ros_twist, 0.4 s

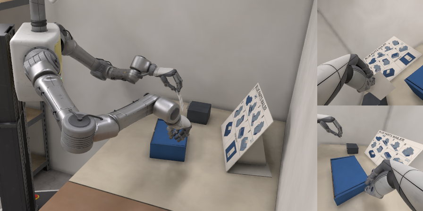R 599 -304 933, -15 34 -93, 92 40 0, 3, tips 17 41 134, 25 60 135, 7 60 135, -11 61 132. L 689 76 979, 54 -22 -81, -75 32 -58, 0, tips 18 -47 132, 24 -57 135, 9 -56 134, -11 -50 129. Base. Camera 288 -1605 1696, 16 89 -43, 99 -16 5

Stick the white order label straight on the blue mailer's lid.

right_twist: {linear: {x: 0.000, y: -0.001, z: 0.000}, angular: {x: 0.00, y: 0.00, z: 0.00}}
right_gripper: {position: 0.003}
right_thumb: {thumb_x: 0.000, thumb_y: 0.000, thumb_z: 0.000}
right_index: {index_x: 0.000, index_y: 0.000, index_z: 0.000}
right_middle: {middle_x: 0.000, middle_y: 0.000, middle_z: 0.000}
right_ring: {ring_x: 0.000, ring_y: 0.000, ring_z: 0.000}
left_twist: {linear: {x: -0.062, y: -0.221, z: -0.001}, angular: {x: -0.04, y: -0.14, z: 0.10}}
left_gripper: {position: 0.000}
left_thumb: {thumb_x: -0.003, thumb_y: 0.003, thumb_z: -0.001}
left_index: {index_x: 0.000, index_y: 0.000, index_z: 0.000}
left_middle: {middle_x: 0.000, middle_y: 0.000, middle_z: 0.000}
left_ring: {ring_x: 0.000, ring_y: 0.000, ring_z: 0.000}
cmd_vel: {linear: {x: 0.000, y: 0.000}, angular: {z: 0.000}}
